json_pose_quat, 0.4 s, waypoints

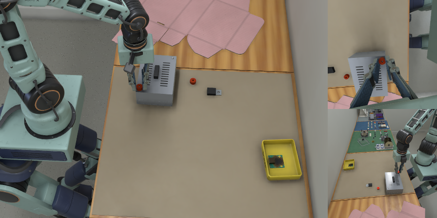R 284 118 93, 0 0 -100, -99 -15 0, 18. Base. Camera 417 -712 1176, -4 56 -82, 100 6 -1
{"arm": {"position": [0.284, 0.118, 0.093], "rotation": [0.000, 0.760, -0.650, 0.000], "gripper": 0.018}, "base": [0.000, 0.000, 0.000]}

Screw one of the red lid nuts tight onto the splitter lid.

{"arm": {"position": [0.284, 0.117, 0.092], "rotation": [0.000, 0.871, -0.491, 0.000], "gripper": 0.028}}
